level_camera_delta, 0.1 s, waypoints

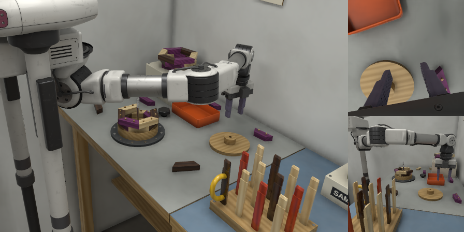R 253 643 1252, -1 100 0, 84 1 54, 50. Base. Camera 1587, 2 47 88, 100 -5 0

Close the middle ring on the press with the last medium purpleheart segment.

R552511490500491499500 B500500500
